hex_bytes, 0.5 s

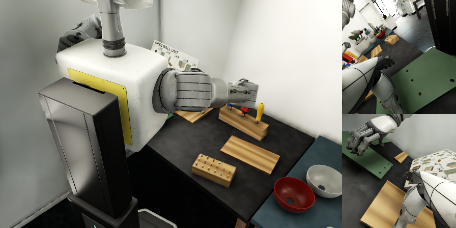R 115 931 1263, -2 100 2, -71 -3 71, 104, tips 6 -38 116, 25 140 114, 7 141 114, -11 142 110. L -123 936 1212, 1 100 -2, -70 3 71, 104, tips 6 37 116, 25 -138 116, 6 -139 116, -11 -139 112. Base. Camera 1736, 0 61 79, 100 0 0

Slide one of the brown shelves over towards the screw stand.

7F87FD8DA8038047E30007EE84E83C8017C18308017DD8167FF7D782D800800800800800800000800800800800800800800800800800800800800800800
